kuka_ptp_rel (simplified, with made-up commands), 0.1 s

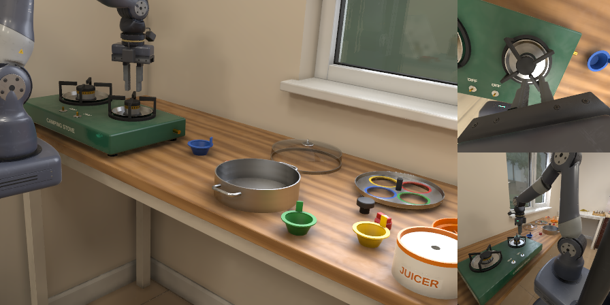R joints -2 19 98 0 62 -36, 437 16 1013, 0 1 -100, 61 -79 0, 23. Torso joints 508. Base. Camera -388 -1279 1350, 65 69 -33, 74 -67 5

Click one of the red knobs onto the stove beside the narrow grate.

PTP_REL {A1 -0.07, A2 0.08, A3 -0.19, A4 -0.04, A5 0.09, A6 1.03}
